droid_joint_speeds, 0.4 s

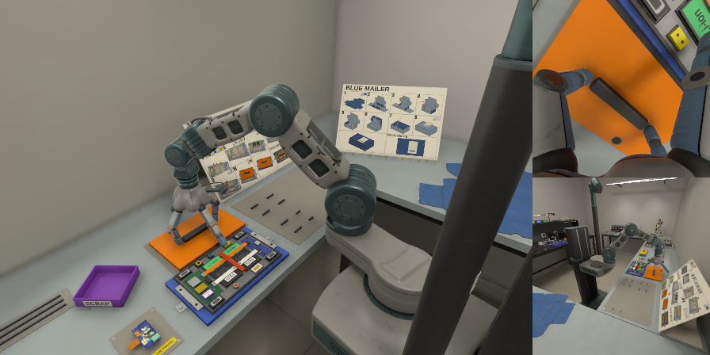R joints 5 -39 35 88 0 57 -65, 592 226 852, 0 0 -100, -15 99 0, 114, tips 0 -66 157, 124 0 138, 0 67 158, -124 0 138. Torso joints 537. Base. Camera -138 514 1473, 68 -52 -52, -63 -78 -4

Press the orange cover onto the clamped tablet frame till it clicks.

[0.00, 0.00, 0.00, 0.00, 0.00, 0.00, 0.00, 0.43, 0.000, 0.020, 0.000, -0.003, 0.000, 0.003, 0.000, -0.027, 0.000, 0.005, 0.000, 0.004, 0.000, 0.000, 0.000, 0.000]
